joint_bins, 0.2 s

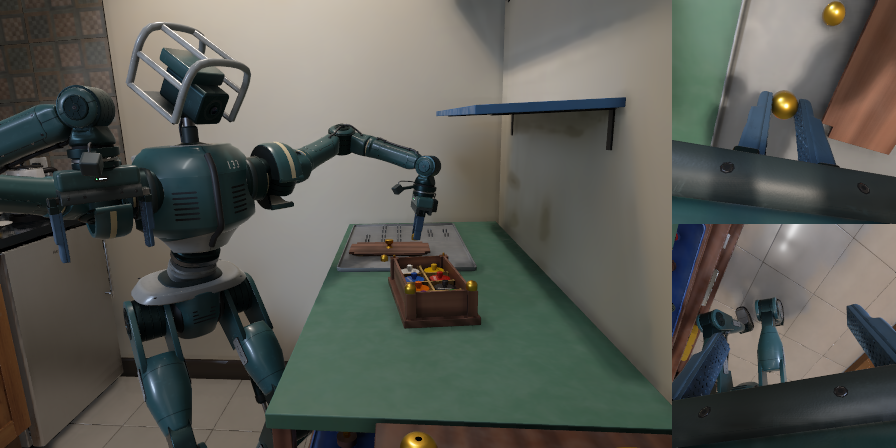R joints 115 62 -86 114 -68 109 -125, 372 -272 270, 0 0 -100, 0 -100 0, 110. L joints 53 116 -72 97 109 -82 32, 201 598 96, -11 -13 -98, -78 62 1, 23. Torso joints 311. Base. Camera 1141 -403 443, -78 58 -22, 60 79 -5

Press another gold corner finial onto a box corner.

128 128 128 128 128 128 128 255 122 99 157 118 118 111 156 0 128 128 128 128
